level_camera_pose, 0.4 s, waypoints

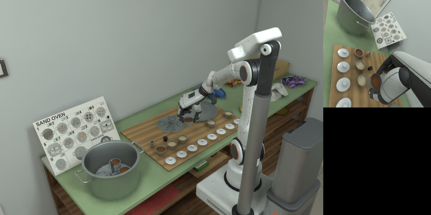R 131 939 1426, 2 99 17, -100 1 3, 27, tips 21 34 177, 21 100 178, 9 64 89, -14 61 79, -31 59 72. Base. Camera 1110, -1 51 86, 100 2 0
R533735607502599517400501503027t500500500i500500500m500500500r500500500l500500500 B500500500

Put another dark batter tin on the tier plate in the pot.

R505728581500599516400501498012t501510498i501489498m500499500l501499501
